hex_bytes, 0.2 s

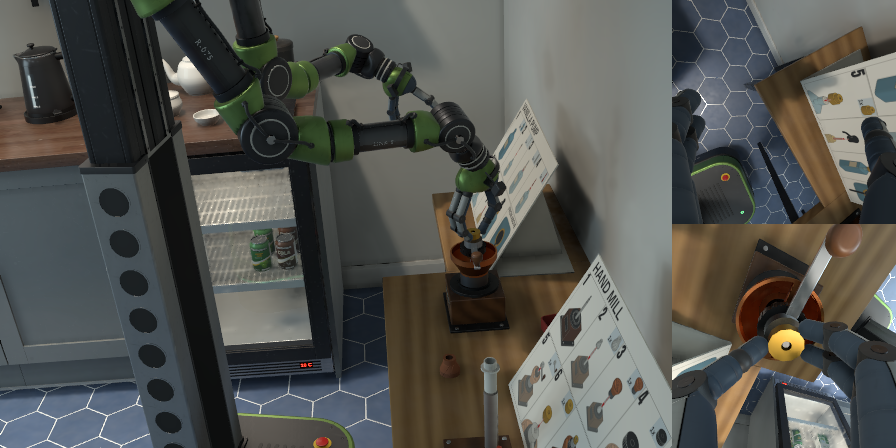R 197 780 1446, -9 99 -5, -86 -11 -49, 25, tips 0 -21 144, 12 20 147, -12 21 146. L 141 746 2017, 41 91 10, 79 -30 -54, 126, tips 0 75 145, 12 -74 147, -12 -74 147. Base. Camera 974, -5 45 89, 99 10 0

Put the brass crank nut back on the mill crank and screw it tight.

80380B7FC7F6865462BB98007C480D80083F80180083D801800800800800800800000800800800800800800800800800800800800
